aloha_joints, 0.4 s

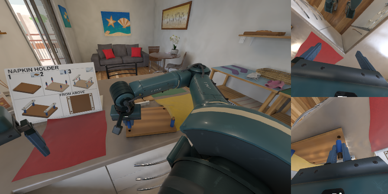R joints 96 65 -95 135 -105 97 -66, 370 -280 973, 23 -25 -94, 72 70 -1, 16. L joints 108 23 -81 109 112 -100 89, 350 39 1104, 0 0 -100, 0 100 0, 110. Torso joints 385. Base. Head -49 33. Camera 88 -67 1334, 55 -64 -54, -76 -65 0
[1.889, 0.408, -1.408, 1.905, 1.948, -1.738, 1.555, 1.00, 1.676, 1.138, -1.652, 2.348, -1.839, 1.700, -1.149, 0.15, 0.385, 0.000, 0.000, 0.000, -0.857, 0.570]

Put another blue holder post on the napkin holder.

[1.889, 0.408, -1.408, 1.905, 1.948, -1.738, 1.555, 1.00, 1.662, 1.131, -1.660, 2.341, -1.857, 1.690, -1.146, 0.00, 0.385, 0.000, 0.000, 0.000, -0.857, 0.570]
